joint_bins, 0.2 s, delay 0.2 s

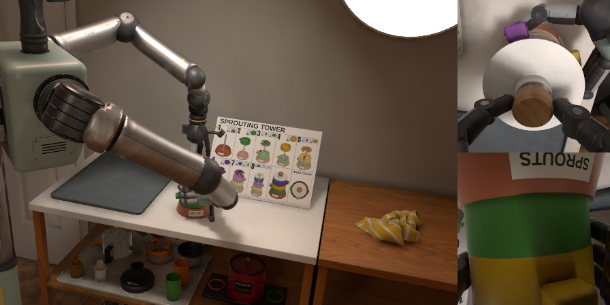R joints 60 17 -105 57 0 36 -33, 591 111 86, 6 94 -34, -100 7 0, 104, tips 0 -63 146, 23 57 147, 0 58 147, -23 58 147. L joints 107 15 -130 84 -56 20 -156, 593 123 197, 0 1 -100, -71 -70 -1, 33, tips 0 25 144, 23 -78 145, 0 -25 147, -23 -86 142. Torso joints 845. Base. Camera -217 -1292 937, 51 76 -39, 84 -53 6

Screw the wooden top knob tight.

128 128 128 128 128 128 128 179 128 128 128 128 128 128 128 128 128 128 128 128 122 132 139 125 117 122 179 89 128 132 128 128 122 125 128 123 128 128 125 126 128 128 128 128
